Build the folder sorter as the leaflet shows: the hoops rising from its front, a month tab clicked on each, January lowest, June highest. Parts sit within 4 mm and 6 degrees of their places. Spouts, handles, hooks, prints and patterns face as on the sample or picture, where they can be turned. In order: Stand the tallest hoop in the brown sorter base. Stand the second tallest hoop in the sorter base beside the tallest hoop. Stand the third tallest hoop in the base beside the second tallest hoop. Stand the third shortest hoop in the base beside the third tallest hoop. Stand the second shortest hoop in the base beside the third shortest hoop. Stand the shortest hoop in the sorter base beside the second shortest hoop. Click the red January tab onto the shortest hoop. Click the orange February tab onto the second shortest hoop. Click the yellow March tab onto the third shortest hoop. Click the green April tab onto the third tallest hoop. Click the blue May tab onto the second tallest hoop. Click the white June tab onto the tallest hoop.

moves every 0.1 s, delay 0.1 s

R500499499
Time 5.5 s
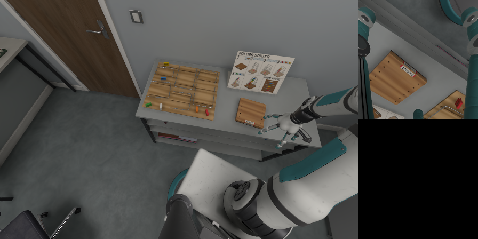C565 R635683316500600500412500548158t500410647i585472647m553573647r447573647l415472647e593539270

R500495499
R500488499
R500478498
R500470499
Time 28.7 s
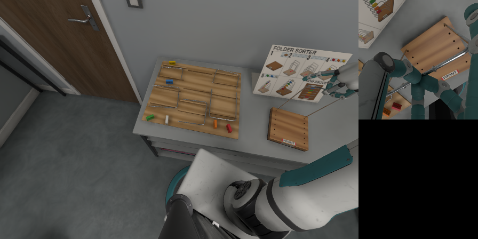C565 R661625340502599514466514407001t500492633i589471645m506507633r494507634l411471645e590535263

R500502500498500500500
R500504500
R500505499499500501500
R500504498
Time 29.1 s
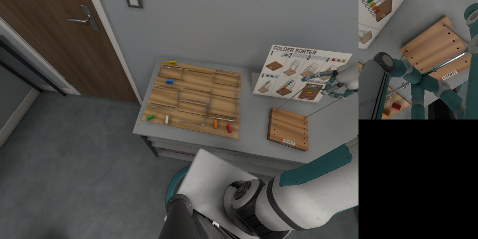C565 R661627341502599512466512407001t500492633i589471645m506507633r494507634l411471645e590535264

R499503498
hold
R500503499
hold
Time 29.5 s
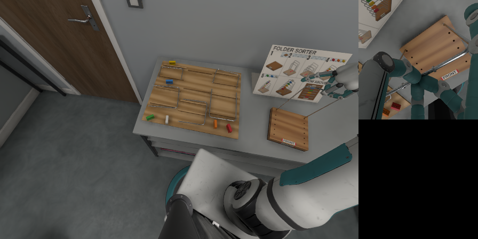C565 R662627341502599512466512407001t500492632i589471645m506507633r494506633l411471645e591536265

hold
R499501498
R499499498
R499495498
R499491498
R500490499
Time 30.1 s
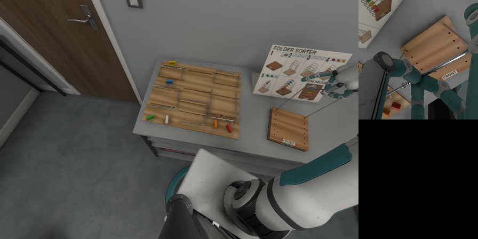C565 R661626341501599511466511407001t500492632i589471645m506507633r494506633l411471645e590535264

R500493499
R500496499
hold
hold
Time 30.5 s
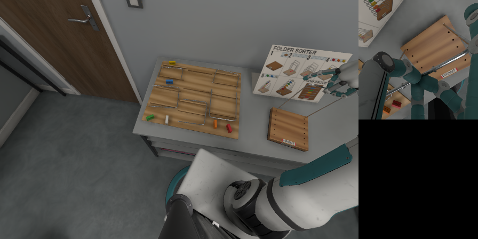C565 R661624341502599511466511407001t500492632i589471645m506507633r494506633l411471645e590535264

hold
R500500499
R500501498499499500500
R500503498
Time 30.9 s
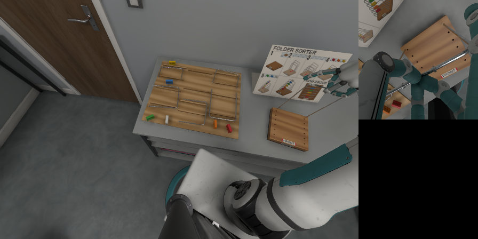C565 R661624341501599511466511407001t500492632i589471645m506507633r494506633l411471645e591535264

R500505498499499500500
R499506498
R499506499
R500504499
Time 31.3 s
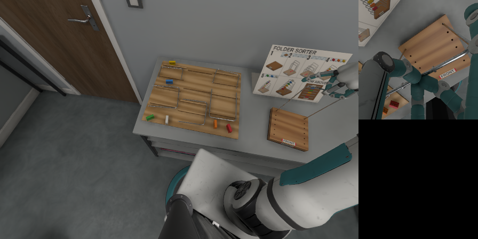C565 R661627340501600510467510406001t500492632i589471645m506507633r494506633l411471645e591536265

R500502499
R500501499
hold
hold
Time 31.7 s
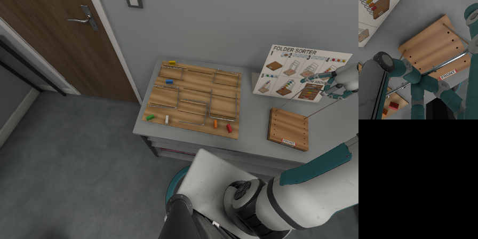C565 R661628340501600510467510406001t500492632i589471645m506507633r494506633l411471645e591536265

hold
R500500498507498501500t500513490i501500499m490487486r508484484l499500500
R500500498515497502500t500516487i501500500m489485483r509482481
R500500497523498501500t500517486m489485482
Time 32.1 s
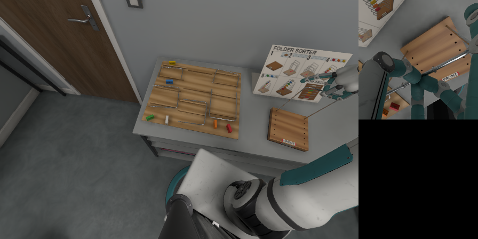C565 R661629340499598520469519407001t500492633i590471645m506507633r494506633l410471645e591535262

R501500498528499499500r510481480
R501500498528501495500i499501500m489485483l501500500
R500501499525503491500
R499502499519505488500
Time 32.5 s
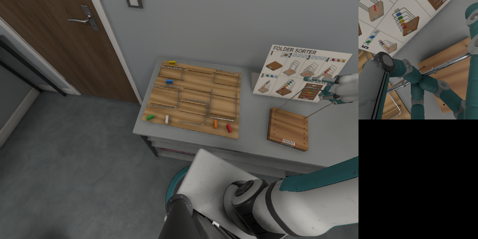C565 R662629342507582556472556422001t500492633i589471645m506506632r494506634l411471645e585530253

R500502499514506487500t500516486m489486484r509482480
R500504501508505490500t500514489i501499500m491487486r508483483l499500500
R501506502503503494500t500511491i503499499m492489488r506485485l497499499
R501507503t500509494i504498498m494491490r505487488l495499498
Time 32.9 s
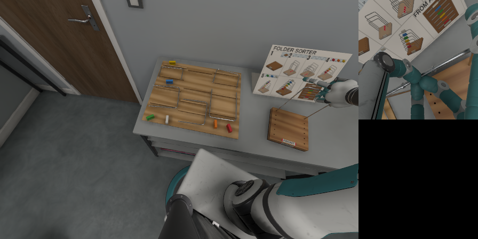C565 R663630342523572565476569432001t500492633i591471645m505507633r494506633l410470645e581528250

R501505502t500506496i506498497m495493492r503489490l494498497
R501502501501500500500t500504498i507498496m497495494r503491493l493498496
Rt500502499i508497495m498497496r502495496l492498495
Ri508497495l492497495
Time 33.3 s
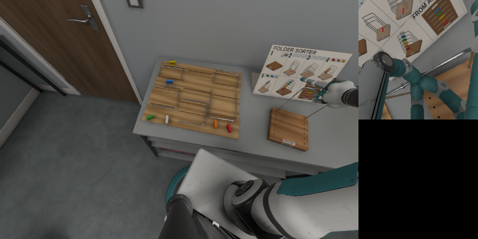C565 R663632343523572566476570432001t500491633i596469641m505507633r494506633l404469642e582528251

Ri507498495l493498495
R500500499i506498496l494498496
R500501500
R500503500500501500500
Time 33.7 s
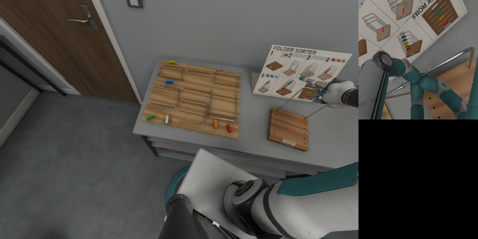C565 R663632343523572566476570432002t500491633i605466635m506507633r494506633l395466636e582529251

R500504500
R500504500
hold
Rt500505498m497497497r503495496
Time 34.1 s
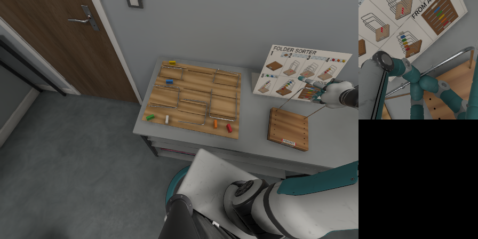C565 R663633344524572566476570433002t500491633i606465635m506507633r493506633l394466635e583529252

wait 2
R500503499i499501501l501500501
R500505499
R500506499
Rl498500498
R501507499
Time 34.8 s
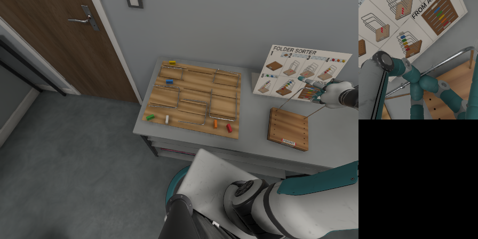C565 R663633344524571566476570433002t500491633i605466636m506506632r494506633l395466636e583529252

hold
Rt500504498i501499499m497498498r503496497l501500500
hold
R500506499t500503499m498499499r502498498l501500500
R500503499t500502500i500501500m499500500r501499500l499500499
R501500500t500501500i499501501m500501500r500501500l498500499
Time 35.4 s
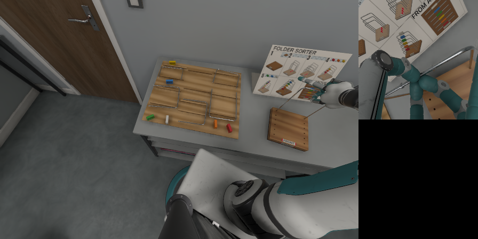C565 R663633343524571566476570433002t500490633i606465635m506506632r493505633l395466635e583529252

R501499500t500499500
Rm501501500r499501500
Rt500498500m501502500r499501500
Rt500496500m502503500r498503500
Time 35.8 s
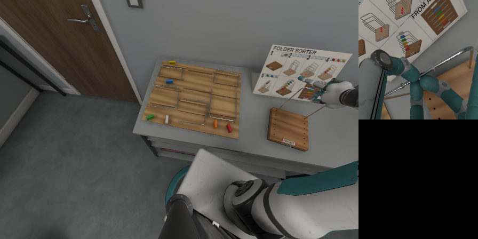C565 R663633343524572565476570432005t500489633i605466636m507507633r492506633l393466634e583529252

Rt500493500i503499498m503506500r496507499l498499499
Rt500495500i505498496r497508499l497498497
Rt500498500i506498495r498505500l496498497
Ri505498496r500502500l497499497
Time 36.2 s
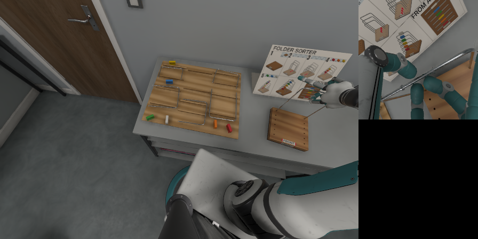C565 R663633343524572565476570432016t500483633i608465633m510512633r490513632l391465632e583529252

Rm500501500
R499498497i502499498r501500500
R498495495i502499498l499499499
R496490492
R493486488499498499500
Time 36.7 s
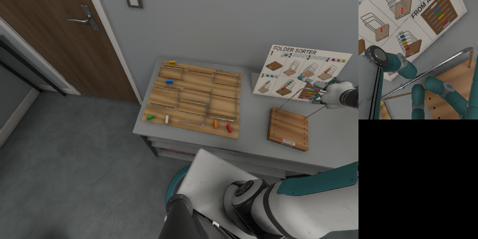C565 R662632342524572565476570432017t500483633i612464630m510513633r490514632l388463629e581528250

R486487486496493497500
R479491487494488494500
R470500491491480490500
R462509495488473487500
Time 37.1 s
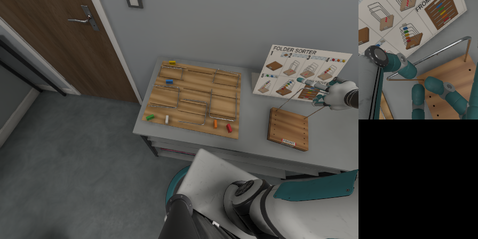C565 R655628337520575564490566426017t500483633i613463629m510513633r490514632l387463629e574526245

R459516497487469486500
R457519499487466486500
R457520499488464486500
R457520499489463486500
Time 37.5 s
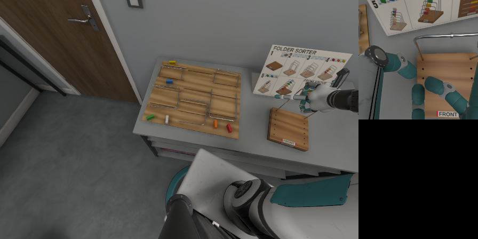C565 R636635336508583555541547422017t500483633i613463629m510513633r490514632l387463629e570525244

R457520499489462487500
R457520499489461487500
R457520499490460488500
R457519500491459488500
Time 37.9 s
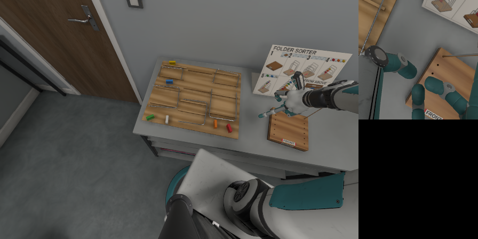C565 R617645336498591542586523455017t500483633i613463629m510513633r490514632l387463629e569525246

R457520499492458489500
R456520499492456490500
R456520499492455490500
R457519500492455490500
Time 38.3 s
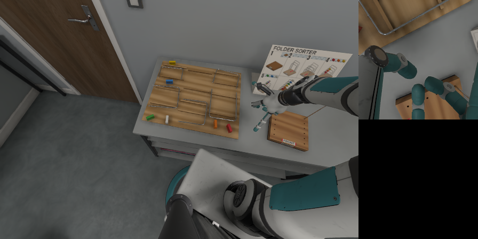C565 R598654335492596526599504517017t500483633i613463629m510513633r490514632l387463629e568526252

R456520500492454491500
R456520500493453492500
R458520499493454492500
R461521498494457493500
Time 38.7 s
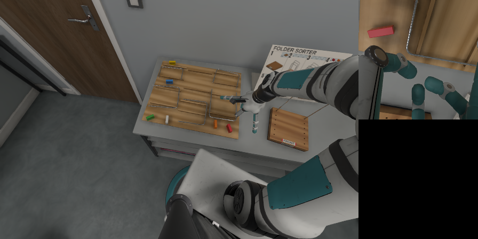C565 R579663335494599509564497577017t500483633i613463629m510513633r490514632l387463629e565528261

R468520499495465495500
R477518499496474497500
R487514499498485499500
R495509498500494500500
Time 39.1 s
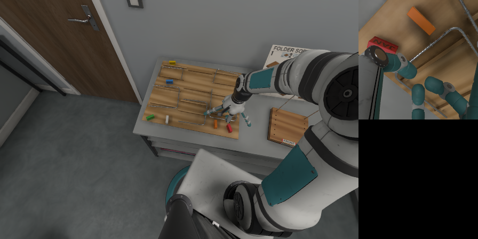C565 R566672334500600500520500598017t500483633i613463629m510513633r490514632l388463629e562531269

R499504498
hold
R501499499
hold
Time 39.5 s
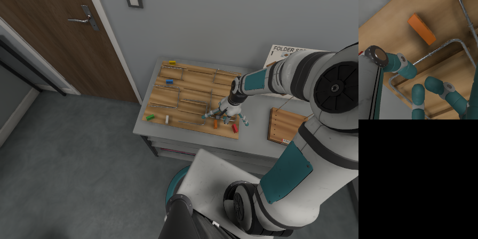C565 R565674334500600500518500598017t500483633i613463629m510513633r490514632l388463629e562532270

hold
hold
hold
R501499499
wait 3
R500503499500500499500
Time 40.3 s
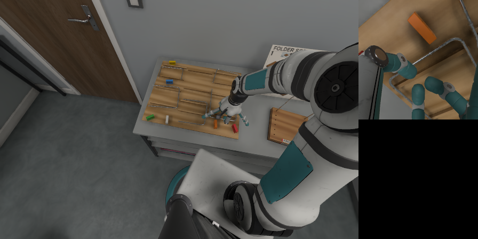C565 R566674335500600500518500598017t500483633i613463629m510513633r490514632l388463629e562532270

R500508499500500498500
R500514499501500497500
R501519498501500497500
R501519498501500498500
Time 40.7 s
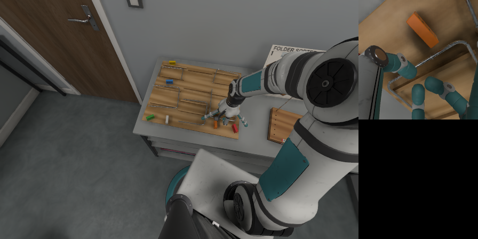C565 R566678335503600500518499598017t500483633i613463629m510513633r490514632l388463629e562533273

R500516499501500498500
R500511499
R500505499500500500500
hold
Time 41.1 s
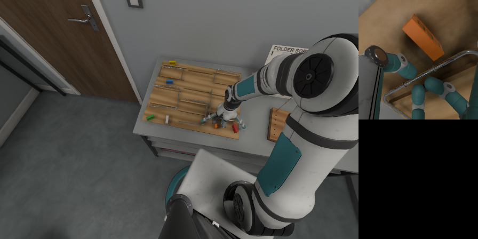C565 R566685334505600501518498598017t500483633i613463629m510513633r490514632l388463629e561536279

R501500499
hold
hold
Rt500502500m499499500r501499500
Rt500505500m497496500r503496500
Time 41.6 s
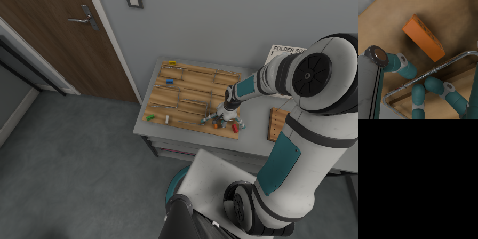C565 R566685334505600501518498598017t500483633i613463629m510513633r490514632l388463629e561537279

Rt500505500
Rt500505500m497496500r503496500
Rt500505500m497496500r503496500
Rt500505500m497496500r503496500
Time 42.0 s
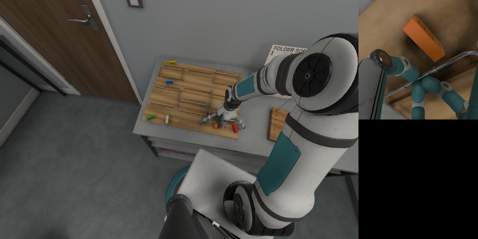C565 R566685334505600501518498598006t500490633i613463629m507509633r493509633l388463629e561537279

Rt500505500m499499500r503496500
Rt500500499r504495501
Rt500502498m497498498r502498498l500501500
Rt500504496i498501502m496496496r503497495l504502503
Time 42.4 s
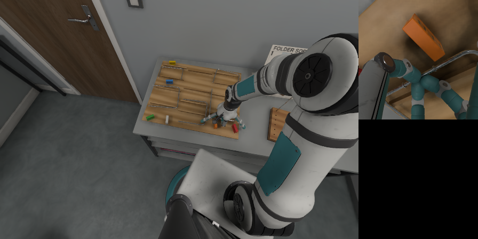C565 R566685335505600501518498598003t500491633i613463629m507508634r494507635l388463629e561537279

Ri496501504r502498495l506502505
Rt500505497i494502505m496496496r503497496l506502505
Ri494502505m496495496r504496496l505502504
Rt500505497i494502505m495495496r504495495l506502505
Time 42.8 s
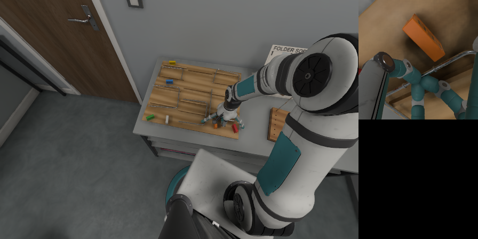C565 R566685334505600501518498598002t500492632i608465634m506508633r494508634l393465634e561537279

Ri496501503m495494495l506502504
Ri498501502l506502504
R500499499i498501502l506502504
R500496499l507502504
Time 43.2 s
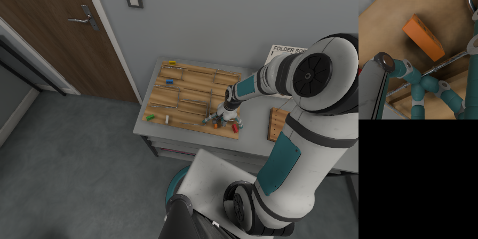C565 R566685334505600501518498598002t500492632i602467639m506508633r494508634l400468639e561537279

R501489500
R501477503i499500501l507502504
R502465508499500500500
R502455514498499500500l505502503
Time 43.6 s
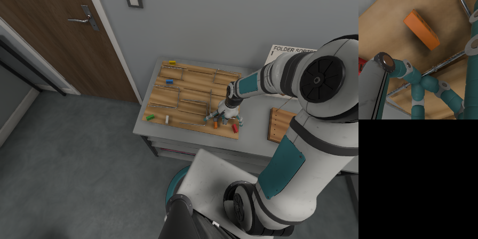C565 R566676336505600500518499598002t500493632i599468641m506508634r494508634l408470643e561533273

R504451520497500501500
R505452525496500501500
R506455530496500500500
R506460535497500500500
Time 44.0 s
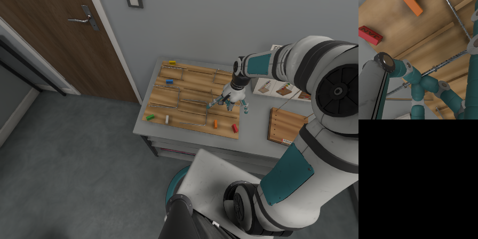C565 R568656347504600495517504598002t500493632i599468640m506508634r494508634l410471645e562531269

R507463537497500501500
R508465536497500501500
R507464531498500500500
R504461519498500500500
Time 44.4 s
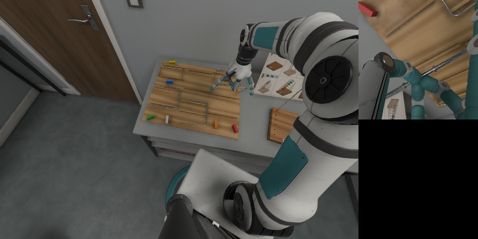C565 R571640363503599490517509598002t500493632i599468640m506508634r494508634l411471645e563535276

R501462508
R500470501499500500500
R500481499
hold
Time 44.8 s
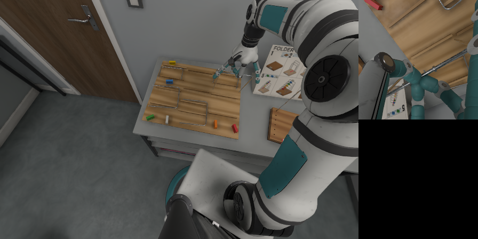C565 R571627365503599488517511598002t500493632i599468640m506508634r494508634l411471645e563534275

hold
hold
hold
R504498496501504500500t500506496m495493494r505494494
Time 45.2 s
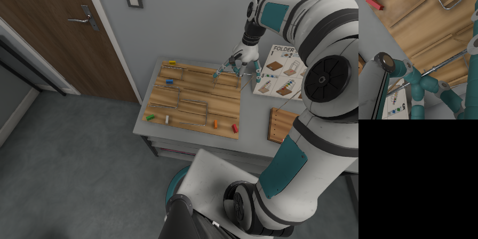C565 R571627365503599488517511598002t500493632i599468640m506508634r494508634l411471645e563534275

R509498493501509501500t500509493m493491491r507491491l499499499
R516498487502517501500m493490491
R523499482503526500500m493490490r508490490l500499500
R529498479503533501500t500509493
